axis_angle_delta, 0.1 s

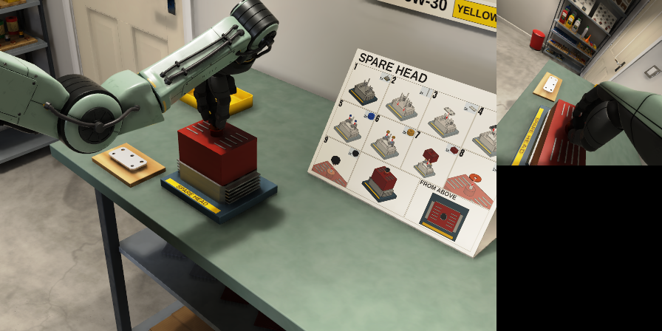R 728 165 187, 0 0 -100, 12 99 0, 26, tips 21 33 149, 31 78 150, 8 79 150, -14 52 67. Base. Camera 111 -810 785, 49 69 -53, 81 -58 0

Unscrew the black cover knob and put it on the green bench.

position: 0.2 0.1 0.0; rotation: -0.03 -0.04 1.00 2.0; gripper: 2.5; thumb: -0.1 0.0 0.0; index: 0.0 0.1 0.0; middle: 0.0 0.1 0.0; ring: 0.0 -0.1 0.0
base: 0.0 0.0 0.0
